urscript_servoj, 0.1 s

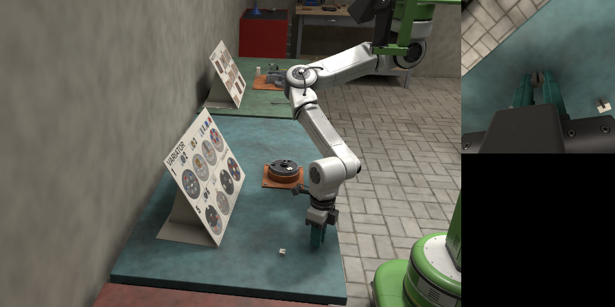R joints -21 79 -116 97 75 -66 -31, 576 462 23, 0 0 -100, 43 90 0, 17. Torso joints 539. Base. Camera 689 1459 799, 13 -88 -46, -99 -15 1
servoj([-0.3615, 1.3744, -2.0283, 1.6889, 1.3022, -1.1482, -0.5422])
rq_move(209)
set_torso([0.539])
set_base([0.000, 0.000, 0.0000])

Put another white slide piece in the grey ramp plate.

servoj([-0.3591, 1.3800, -2.0238, 1.6959, 1.3061, -1.1531, -0.5408])
rq_move(255)
set_base([0.000, 0.000, 0.0003])
